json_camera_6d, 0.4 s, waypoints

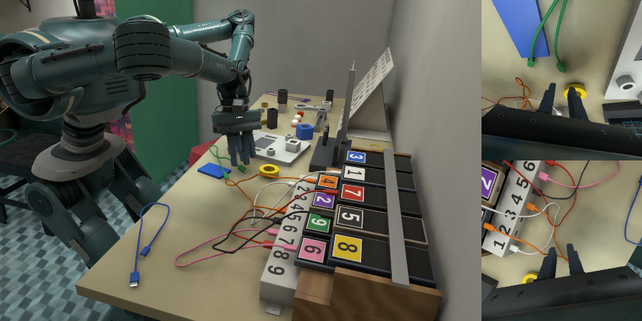R -2 0 874, 9 99 15, -95 13 -30, 21. L 21 -15 1021, 24 96 12, 80 -26 54, 24. Base. Camera 503, 1 -89 -45
{"right": {"position": [-0.002, 0.000, 0.874], "rotation": [0.312, 0.115, -0.943, -0.946, 0.128, -0.297], "gripper": 0.021}, "left": {"position": [0.021, -0.015, 1.021], "rotation": [-0.553, 0.038, 0.832, 0.798, -0.263, 0.542], "gripper": 0.024}, "base": [0.000, 0.000, 0.000]}

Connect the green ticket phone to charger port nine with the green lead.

{"right": {"position": [-0.003, -0.001, 0.874], "rotation": [0.312, 0.112, -0.944, -0.946, 0.130, -0.297], "gripper": 0.021}, "left": {"position": [0.020, -0.016, 1.021], "rotation": [-0.552, 0.041, 0.833, 0.798, -0.264, 0.542], "gripper": 0.024}, "base": [-0.037, 0.019, -0.002]}
